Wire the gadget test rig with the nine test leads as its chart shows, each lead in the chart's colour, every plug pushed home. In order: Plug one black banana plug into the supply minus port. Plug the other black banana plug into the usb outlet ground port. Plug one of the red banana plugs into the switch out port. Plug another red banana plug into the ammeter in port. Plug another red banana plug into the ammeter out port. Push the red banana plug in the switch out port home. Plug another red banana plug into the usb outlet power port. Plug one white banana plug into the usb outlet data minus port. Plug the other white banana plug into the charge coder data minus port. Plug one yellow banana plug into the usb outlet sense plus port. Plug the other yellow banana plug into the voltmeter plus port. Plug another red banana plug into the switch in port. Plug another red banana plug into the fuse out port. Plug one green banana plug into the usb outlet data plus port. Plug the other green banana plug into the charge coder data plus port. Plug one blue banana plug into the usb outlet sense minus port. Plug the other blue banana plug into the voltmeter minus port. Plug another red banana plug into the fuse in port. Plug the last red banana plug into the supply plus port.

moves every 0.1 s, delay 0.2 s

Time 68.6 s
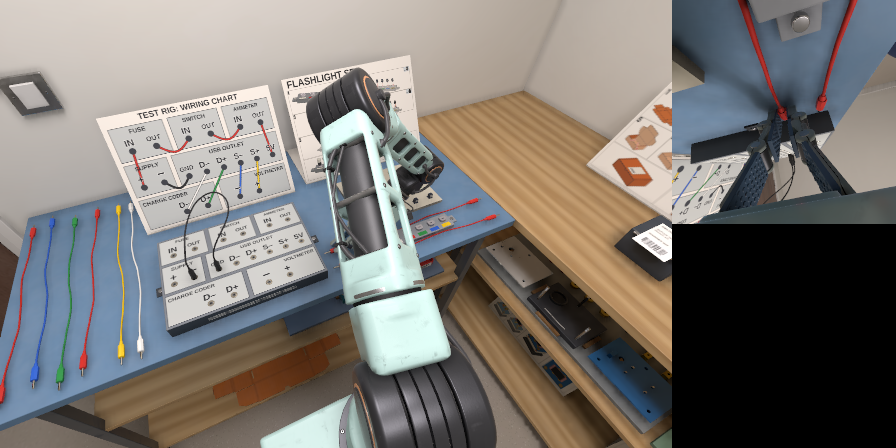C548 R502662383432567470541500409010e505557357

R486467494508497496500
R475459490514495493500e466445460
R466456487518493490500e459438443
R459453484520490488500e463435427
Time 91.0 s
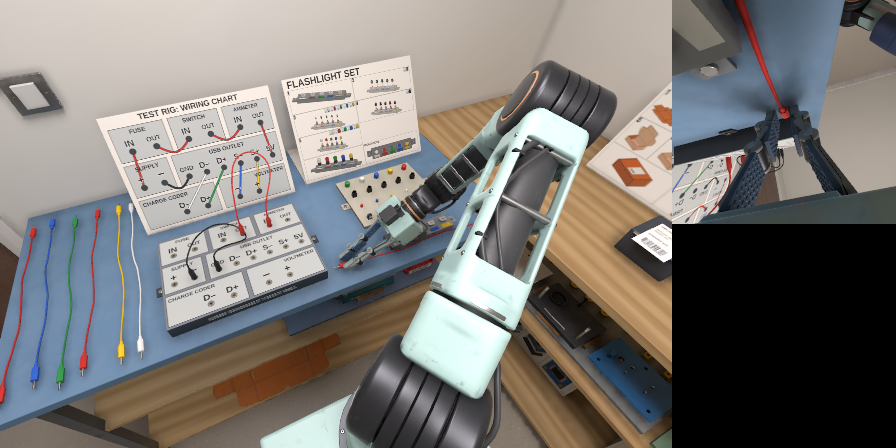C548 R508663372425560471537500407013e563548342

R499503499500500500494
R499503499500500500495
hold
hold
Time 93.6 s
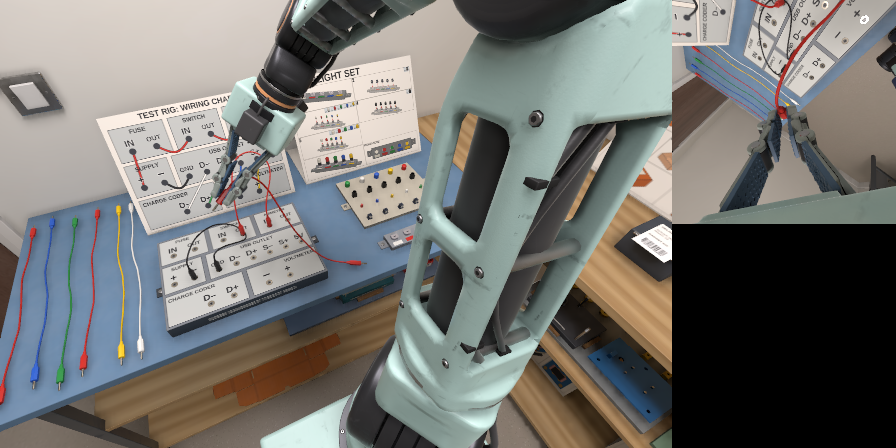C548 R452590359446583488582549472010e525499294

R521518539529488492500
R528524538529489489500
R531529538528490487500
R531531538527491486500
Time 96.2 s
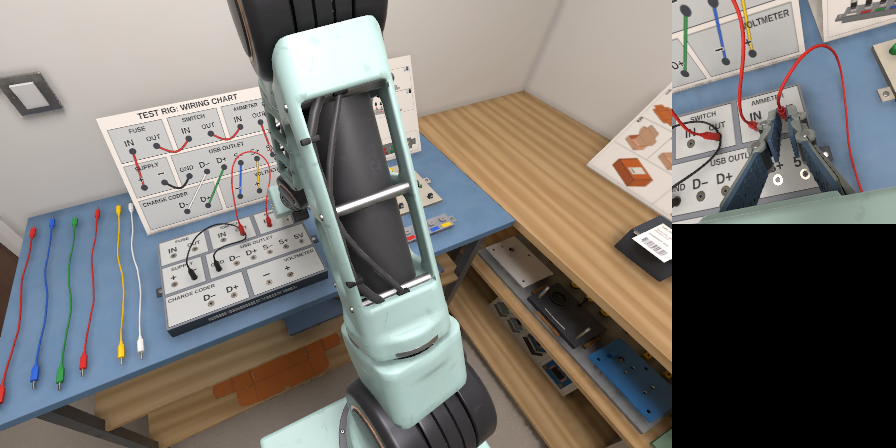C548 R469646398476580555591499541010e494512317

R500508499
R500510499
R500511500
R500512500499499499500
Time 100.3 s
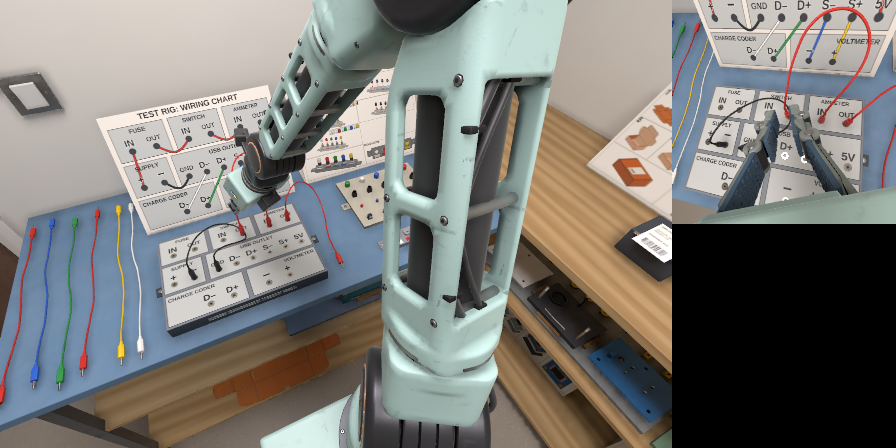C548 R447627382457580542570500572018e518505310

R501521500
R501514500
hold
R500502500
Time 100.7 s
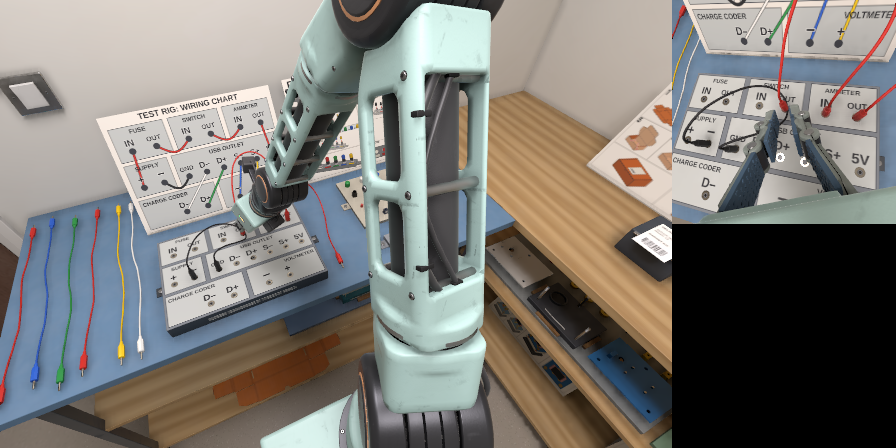C548 R448641382456580542570500572018e513511321

hold
hold
R498504501
R496508503
R493512506
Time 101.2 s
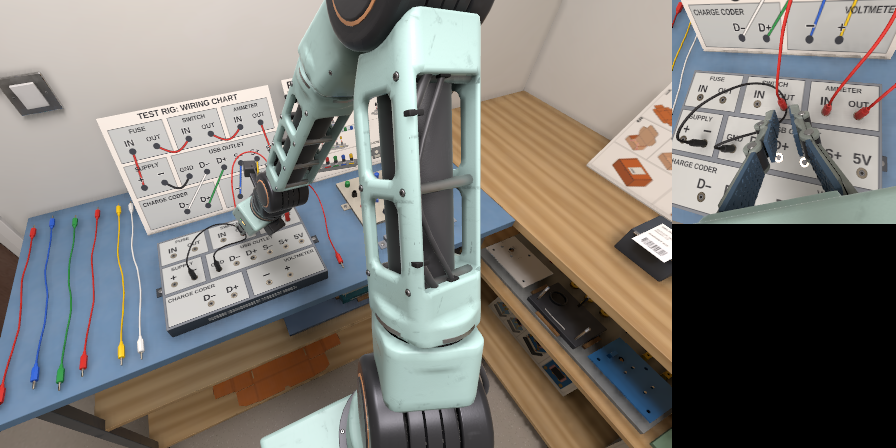C548 R448643382457580542570500572018e512511322

R492514508
R491515508
R492513507
R495509504
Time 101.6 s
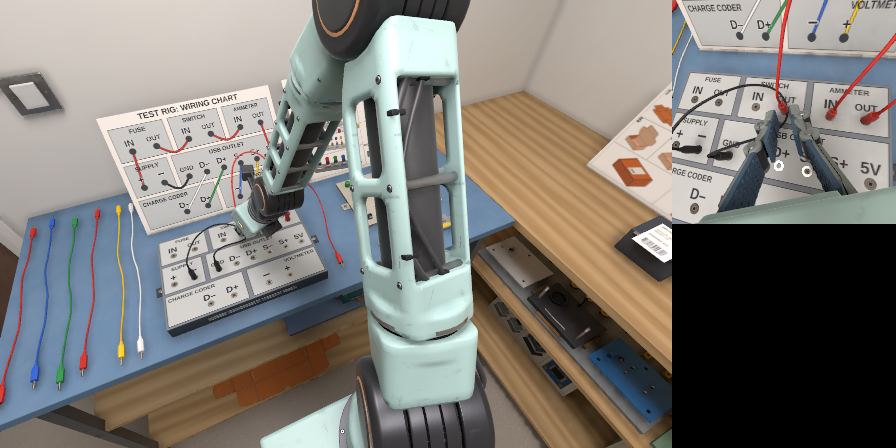C548 R445648384457580542570500572018e509515327

hold
R500501500
hold
R500500500499500500482
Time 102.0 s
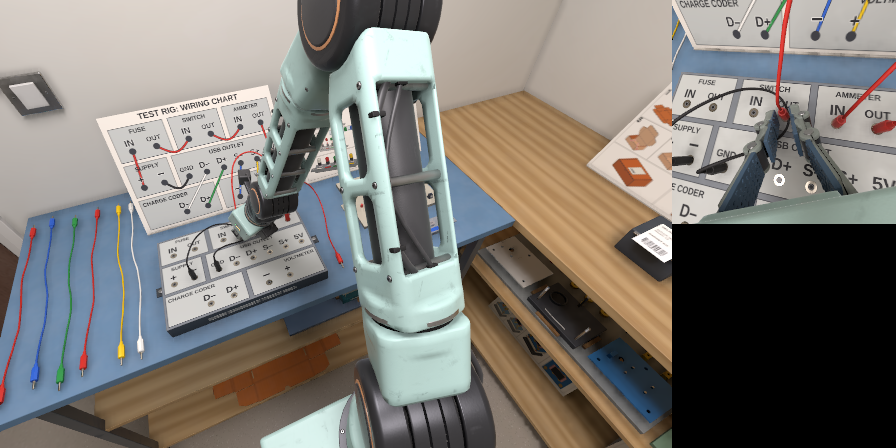C548 R442652386457580542569500572018e506518330

R500500500
hold
hold
hold
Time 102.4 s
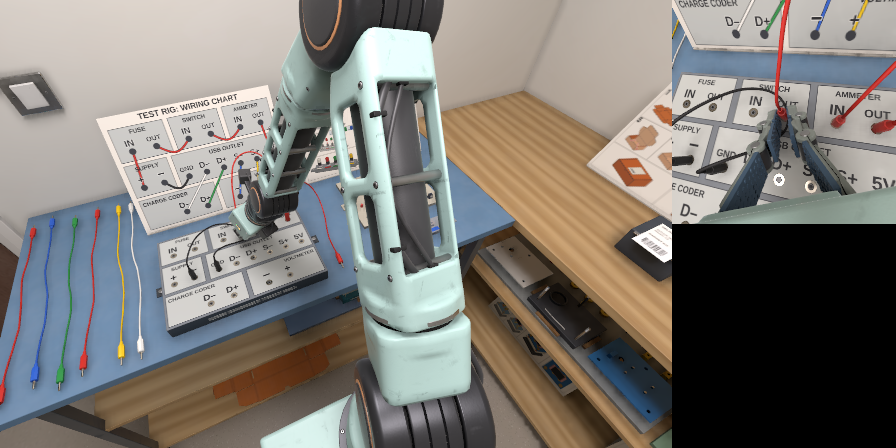C548 R443652386457580541570500572011e507518330

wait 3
R500497500
R500494500
R500488500
R500483500
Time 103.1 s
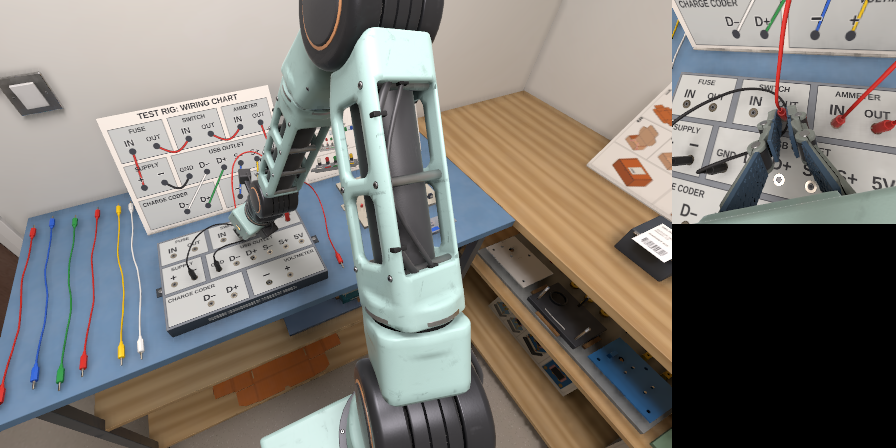C548 R443651386457580541570500572010e507518330

R500474500
R500470500
R500468500
R500470500
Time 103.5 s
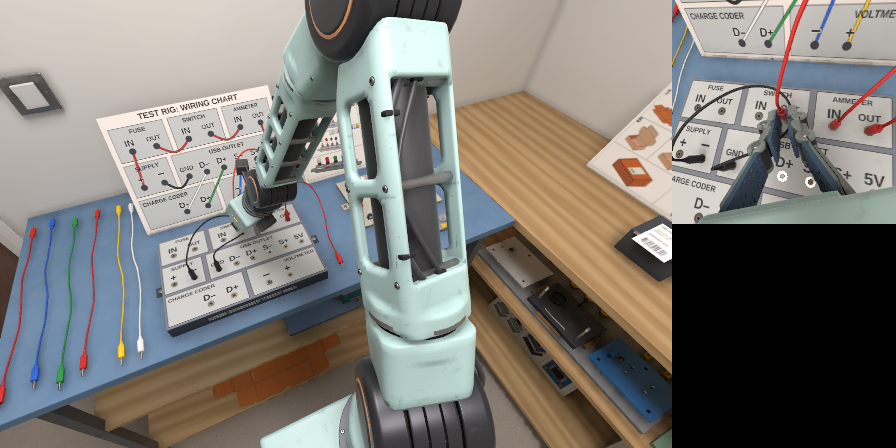C548 R442644386457580542570500572010e509514325

R500481500
R500491500
R500497501
hold
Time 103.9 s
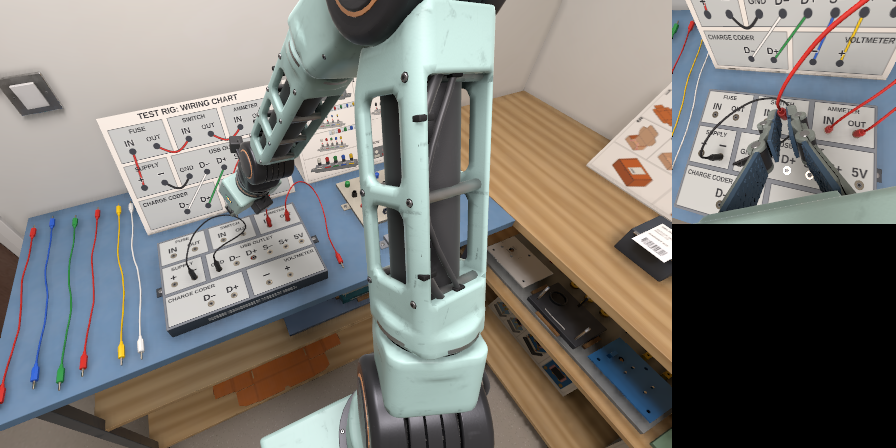C548 R443632386457580541570501572010e513508316

hold
hold
hold
hold
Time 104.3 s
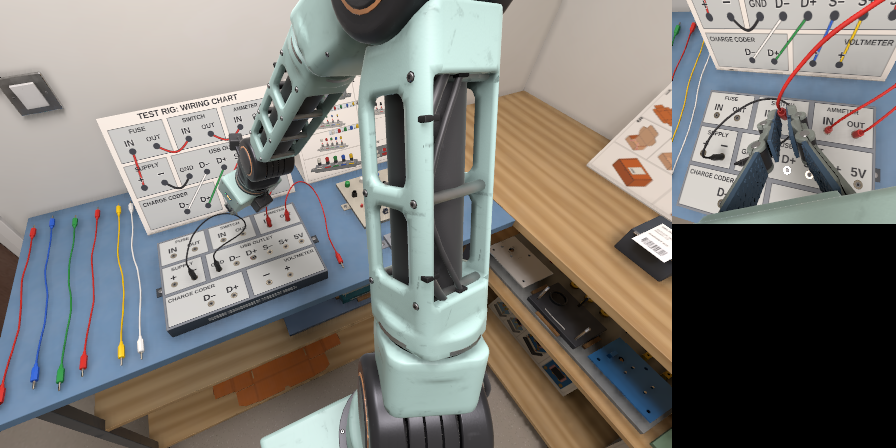C548 R443631386456580541570501572010e513508316

hold
R506502499
R513504498
R520507498
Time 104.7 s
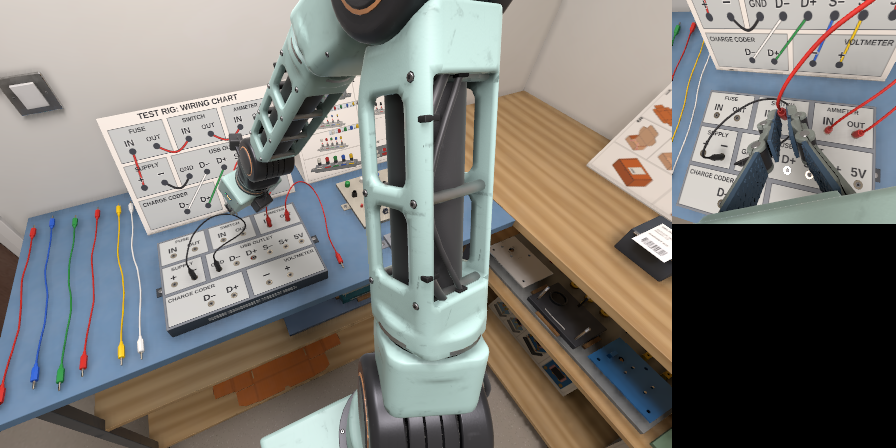C548 R443631386456580541570501572010e513508316

R522511498500500501500
R516518498
R508524499
R502527500
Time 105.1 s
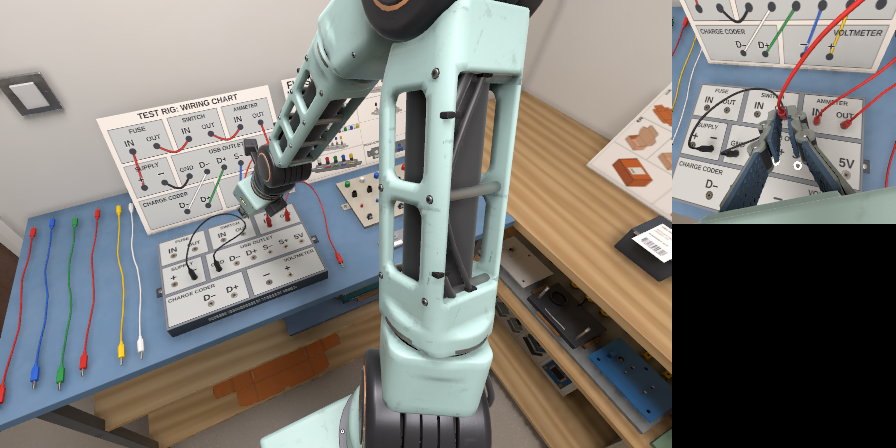C548 R449633385456580542570501572010e519509318

R500525500
R498517500
R495509501
R490503501
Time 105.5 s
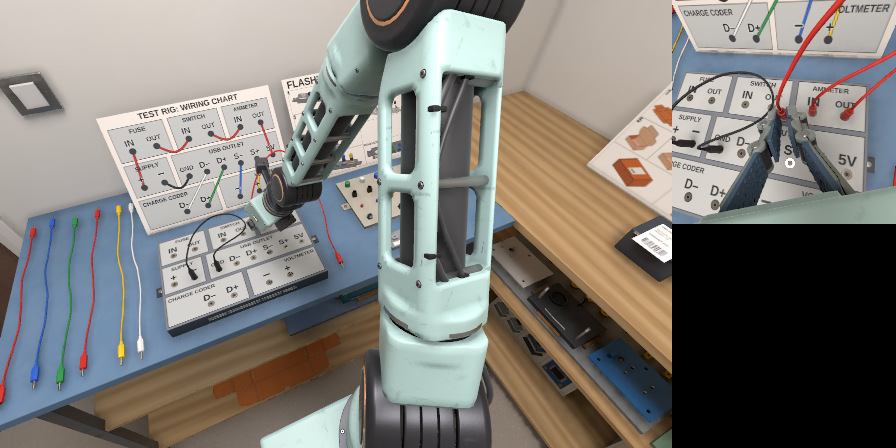C548 R452645385456580541569501572010e518514326

R486501501
R485500501
R485500501
R488500501
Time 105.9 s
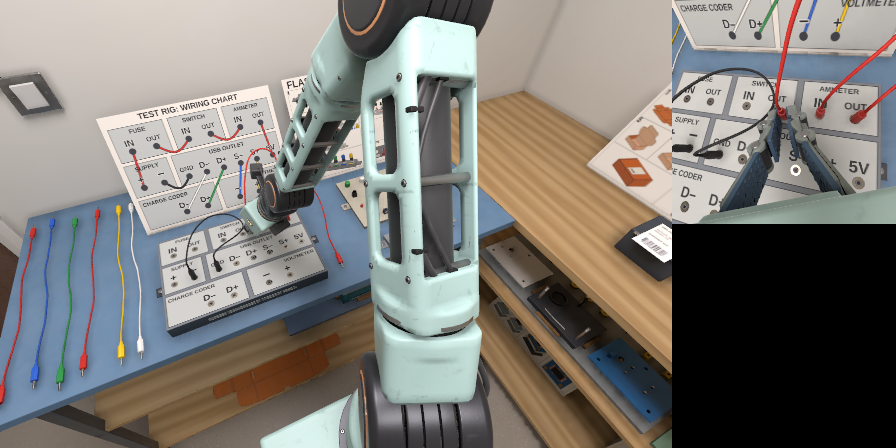C548 R448648385456580541569501572010e514516328

R491500501
hold
hold
hold
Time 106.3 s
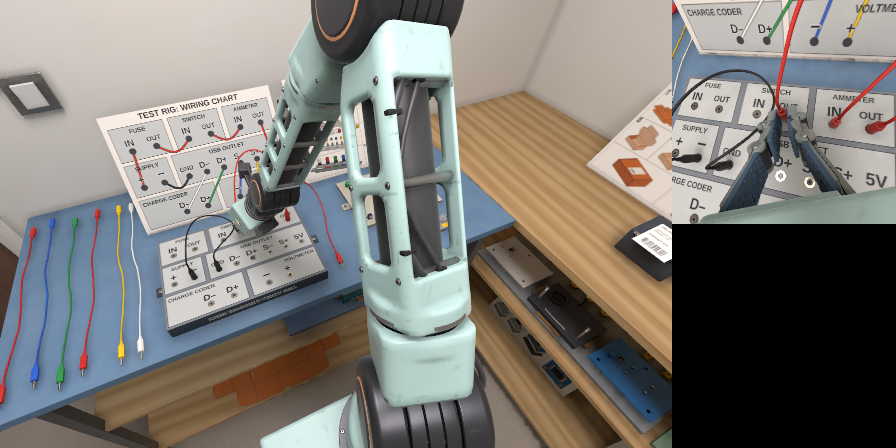C548 R443648386456580541570501572010e509516328

hold
hold
hold
hold
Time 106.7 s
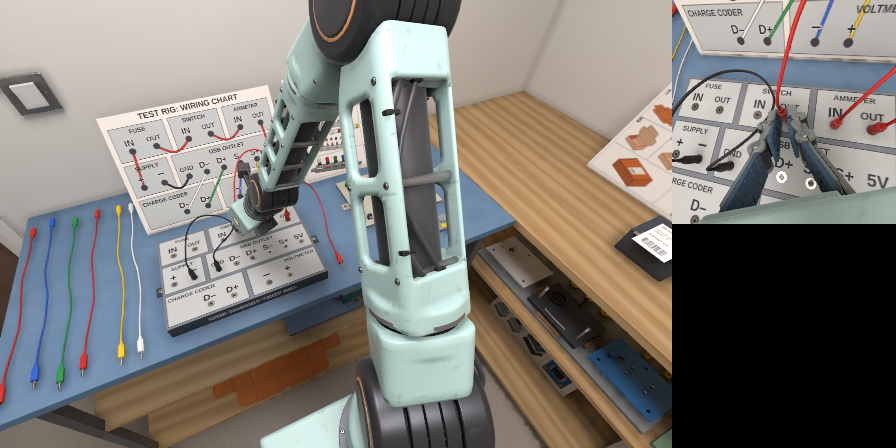C548 R443648386456580542570501572010e509516328

hold
R500499500
R500498500
R501500500
R501503500
R500507500
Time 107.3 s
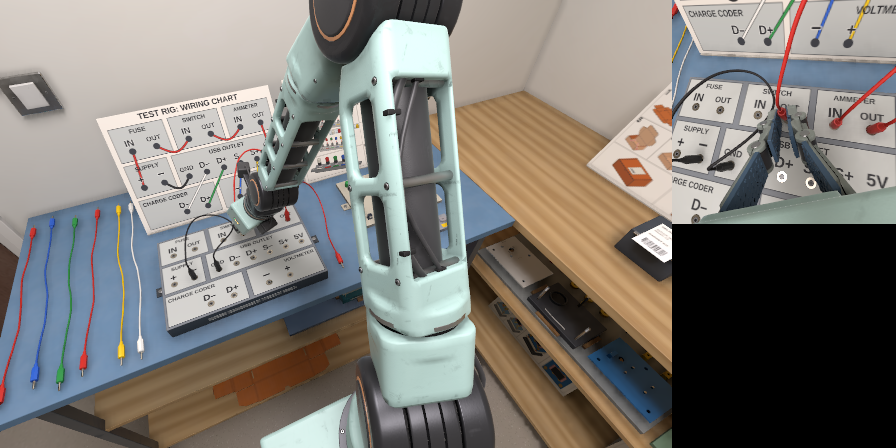C548 R443647386456580541569501572010e509516328

R500510500499500499500
R500511500
R501513499498500499500
R501514499
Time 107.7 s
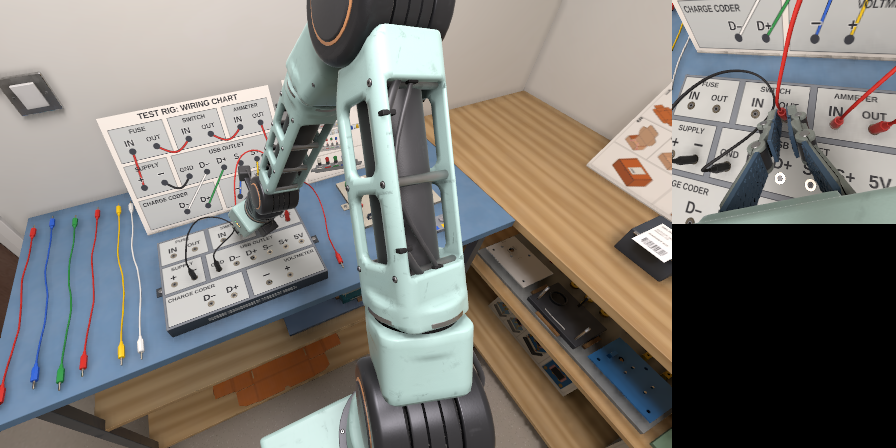C548 R443650386456580541569501572010e508517330

R501513499498500498500
R501512499
hold
hold
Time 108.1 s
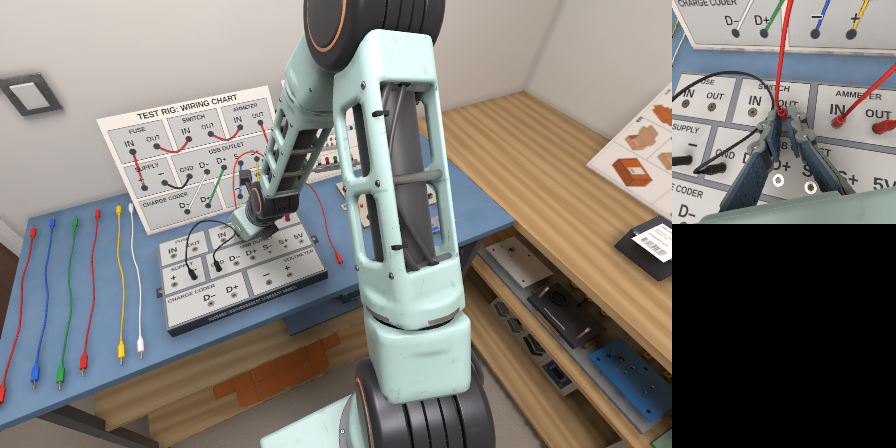C548 R442653386456580541569501572011e507519332

hold
R501505498
R501502498
R501501498
R501500498499500499510
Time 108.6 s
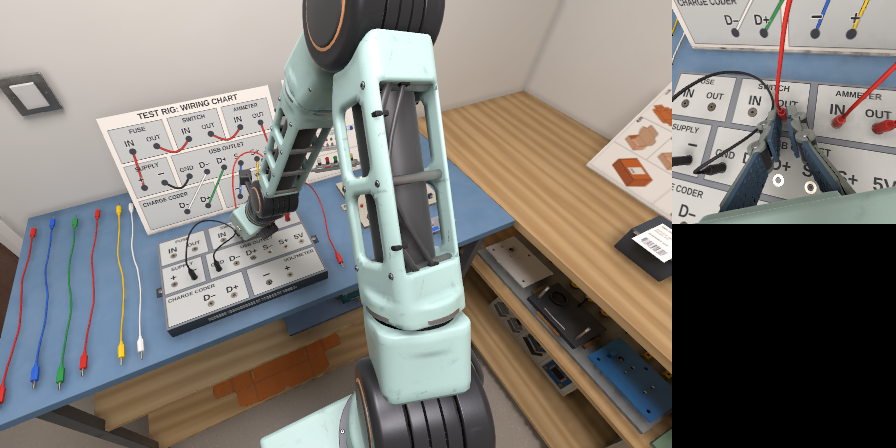C548 R443652386457580541569501572010e507519331

R501499498
R501499499
hold
R500499500
